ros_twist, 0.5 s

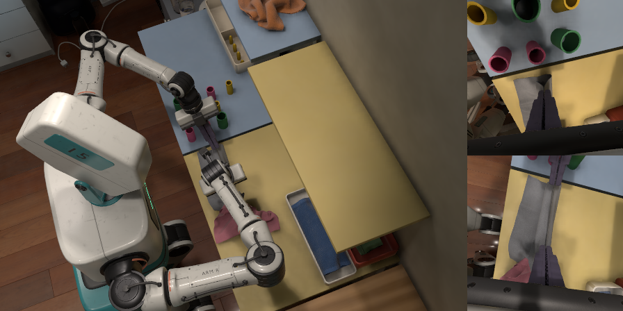R 373 65 62, 17 24 -96, 99 -1 17, 2. L 374 228 64, 16 -37 -92, 99 -1 17, 2. Base. Camera 267 -600 1515, 9 46 -88, 93 -35 -9

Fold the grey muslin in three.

right_twist: {linear: {x: -0.076, y: 0.001, z: -0.041}, angular: {x: 0.00, y: -0.37, z: 0.00}}
right_gripper: {position: 0.000}
left_twist: {linear: {x: -0.076, y: 0.000, z: -0.041}, angular: {x: 0.00, y: -0.37, z: 0.00}}
left_gripper: {position: 0.000}
cmd_vel: {linear: {x: 0.000, y: 0.000}, angular: {z: 0.000}}
